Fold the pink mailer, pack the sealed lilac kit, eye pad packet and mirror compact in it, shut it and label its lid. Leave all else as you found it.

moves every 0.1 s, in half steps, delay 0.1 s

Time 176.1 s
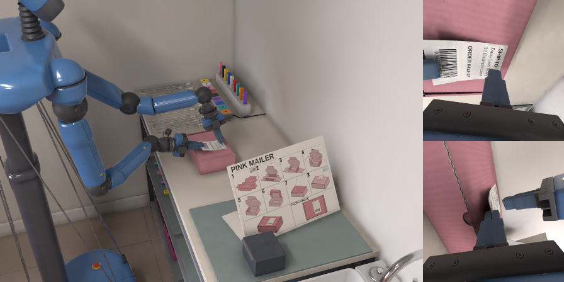C533 R485785689592526530524403508000e387771604 L506784692530595489590475535000e408734695

L500516500
L500512500
hold
L500510500
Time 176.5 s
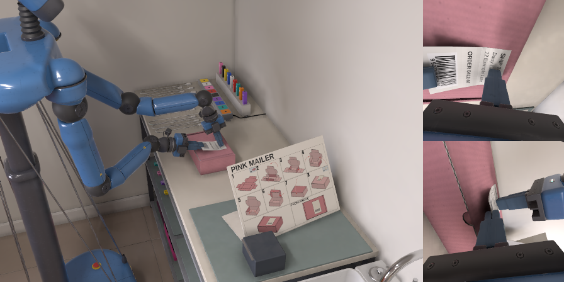C533 R485785689592526530524403508000e387771604 L506787692531594489590475535000e408734695

hold
hold
hold
R500498500500500502510
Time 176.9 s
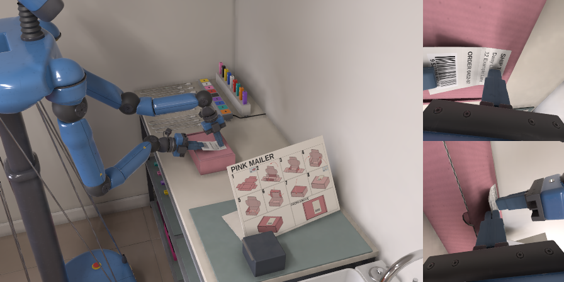C533 R485785689592526530524403508000e387771604 L506788692531594489590475535000e408734695

R500494500
R500494500
R498496500
hold
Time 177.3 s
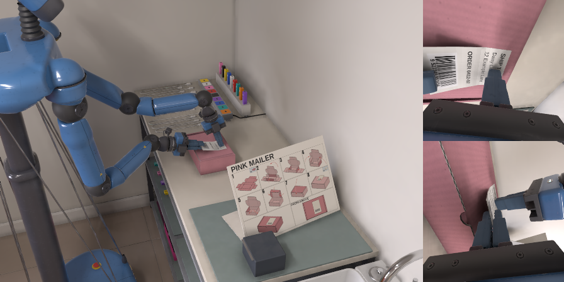C533 R485784689592526530525404508010e387771605 L506788692531595489590475535000e408734695

R500498500 L500508500500500500500
R498498498
R489498495
R475494489
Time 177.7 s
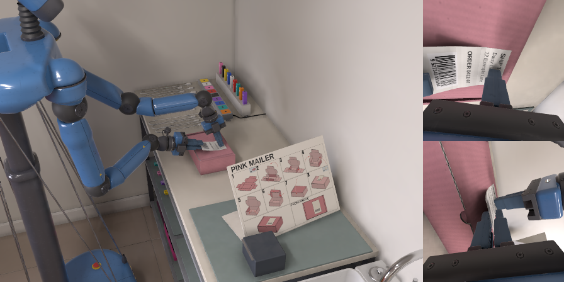C533 R484784688592526530525404508010e387771604 L506788692531594489590475535000e408734695

R463486478
R464470448
R471458421
R481460422
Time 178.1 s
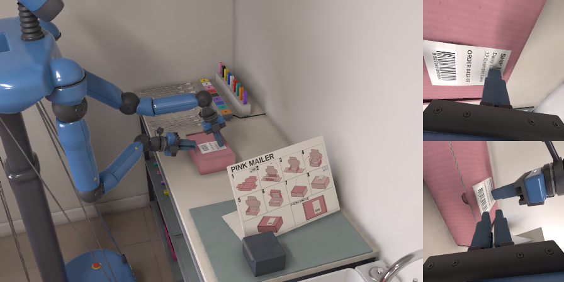C533 R476779680592526530525404508010e382772597 L506788692531594489590475535000e408734695

R487468441 L498506498
R494482470500502498500 L489492495
R499494492 L475480491
L462484488
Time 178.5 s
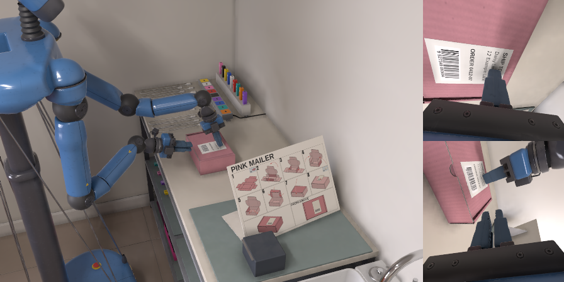C533 R473773669592526530525403508010e375772587 L504786691531595489590475535000e407735695

L456502485
L469518490
R500500500 L490524497
L500518500
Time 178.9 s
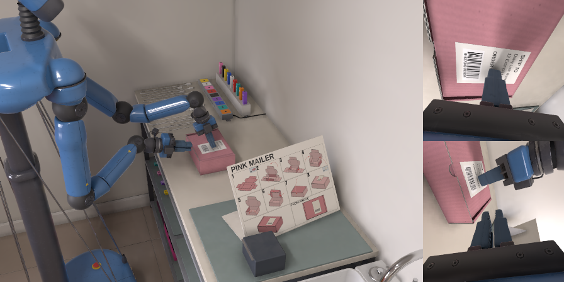C533 R473773669592526529524403508010e375772587 L496788689531594489590475535000e400744693

L502512500
hold
L502510500
L500500500
L500490500
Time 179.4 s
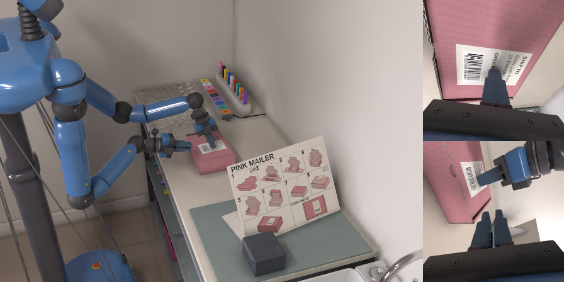C533 R473773669592526529524403508010e375772587 L497788689531594489590475535000e400744693

L490482497
L477480493
L460492487
L452504484
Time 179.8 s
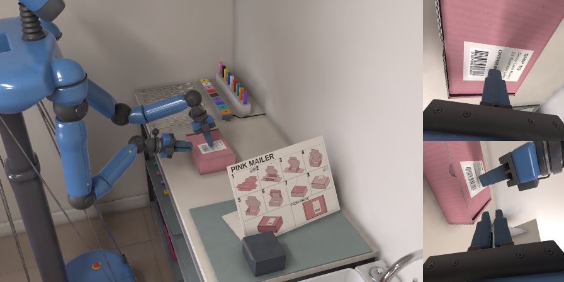C533 R474773669592526529525403508010e375772587 L493785688531594489590475535000e398746693

L469520490
L492528497
L500522500
hold
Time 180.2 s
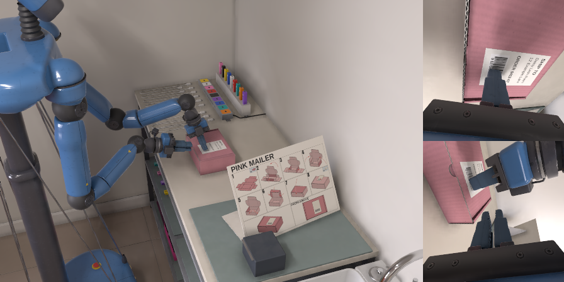C533 R473773669592526529524403508010e375772587 L488788686531594489590475535000e392751692

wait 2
L502500500
L500486500
L496468498
L492458497
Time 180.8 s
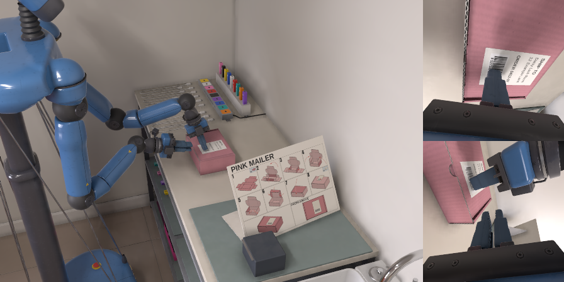C533 R474773669592526529525403508010e375772587 L488787686531595489590475535000e392751692

L494470497
hold
hold
hold
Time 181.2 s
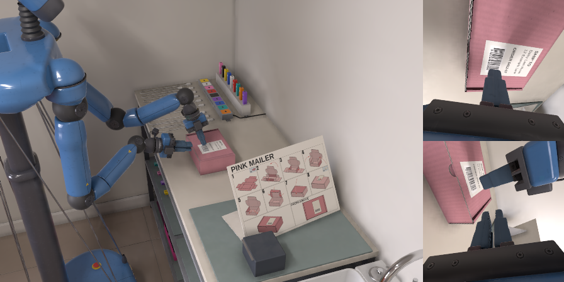C533 R473773669592526529524403508010e375772587 L486781686531594489590475535000e393751692

hold
hold
R498478498500500500540 L498474500500500500540
R493458495500500500540 L492450499500500498540
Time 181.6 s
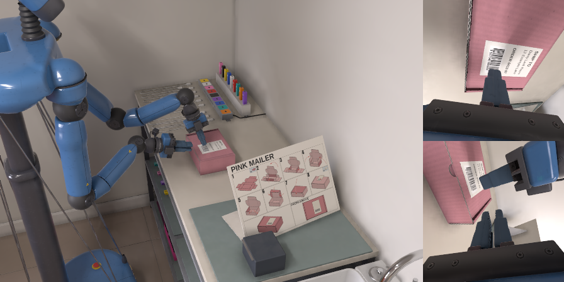C533 R474773669592526529525403508010e375772587 L487781686531594489590475535000e393751692

R471458479500500500540 L467442494501500494540
R447470464500500500540 L440448489501500490540
R432484454500500500540 L420460485498500486540
R430494452500500500533 L416470484498500484540
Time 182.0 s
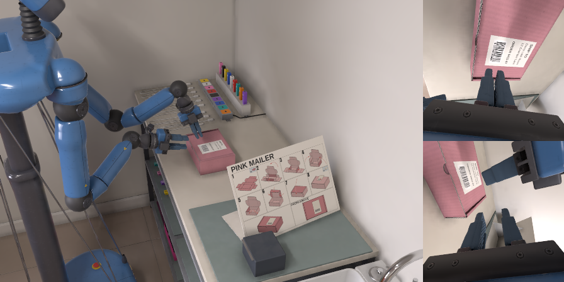C533 R468765665592526529525403508037e373771582 L480770685535593489589471535015e389754691

R445498460 L430480486498500486540
R465500474 L451488492499500492527
R484502488 L475496497
R498502496 L496500500500502500500
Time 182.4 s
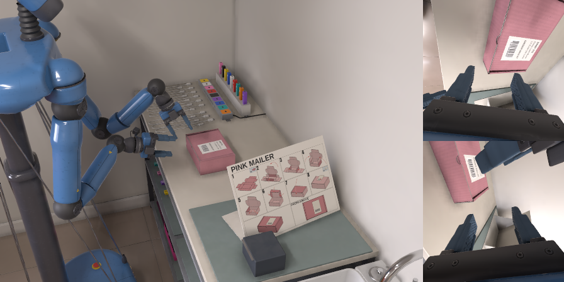C533 R455764656592526530525403508070e368768569 L464765682545589488585462535071e376762691

L502502500
L500500500500500500500
hold
hold
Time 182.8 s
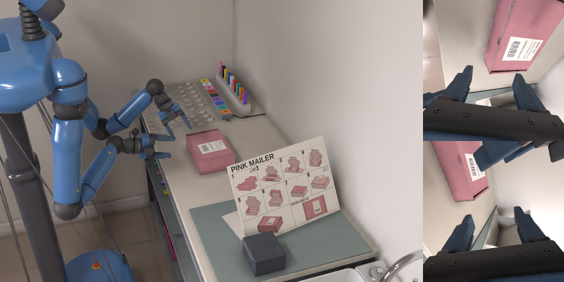C533 R455765656592526529525404508070e368767568 L464765682544589488586462535071e375762691

hold
hold
hold
hold
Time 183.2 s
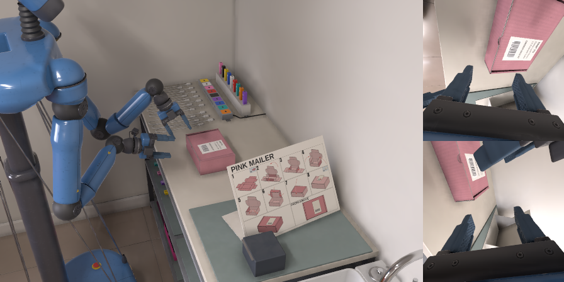C533 R455765656592526529525403508070e368767568 L464765682545589488586462535071e375762691

hold
hold
hold
hold
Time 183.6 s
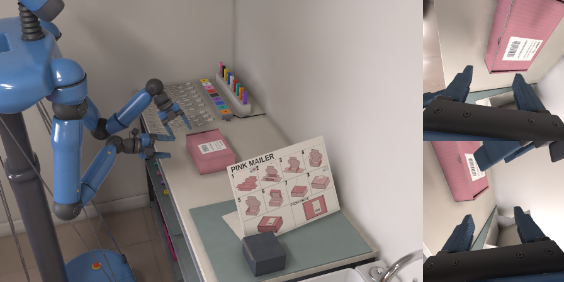C533 R455765656592526529525403508070e368767568 L464765682545589488586462535071e375762691

hold
hold
hold
hold
